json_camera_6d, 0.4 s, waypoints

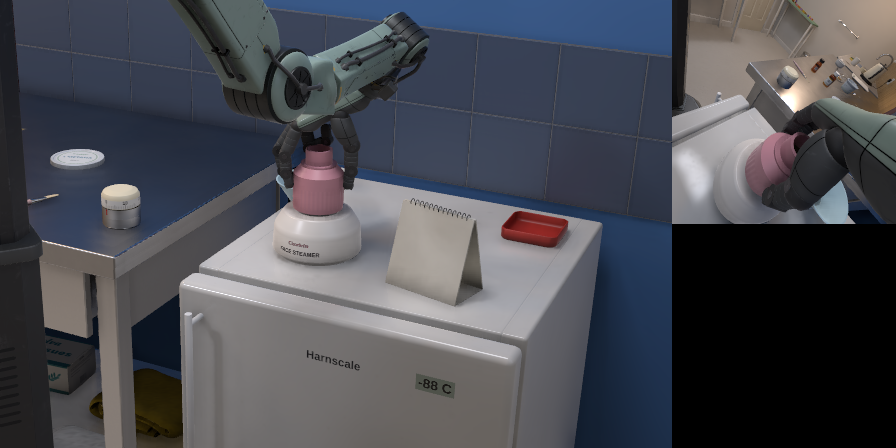R -28 -76 1802, -3 93 37, -99 -7 10, 75, tips 19 9 149, 31 103 150, 7 103 150, -13 52 68. Base. Camera 731, 3 -93 -37
{"arm": {"position": [-0.028, -0.076, 1.802], "rotation": [-0.116, 0.365, -0.924, -0.993, -0.067, 0.098], "gripper": 0.075, "thumb": [0.019, 0.009, 0.149], "index": [0.031, 0.103, 0.150], "middle": [0.007, 0.103, 0.150], "ring": [-0.013, 0.052, 0.068]}, "base": [0.000, 0.000, 0.000]}

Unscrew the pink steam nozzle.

{"arm": {"position": [-0.028, -0.076, 1.802], "rotation": [-0.166, 0.361, -0.918, -0.986, -0.087, 0.144], "gripper": 0.078, "thumb": [0.019, 0.008, 0.149], "index": [0.031, 0.105, 0.150], "middle": [0.007, 0.105, 0.150], "ring": [-0.013, 0.051, 0.068]}, "base": [0.000, 0.000, 0.001]}
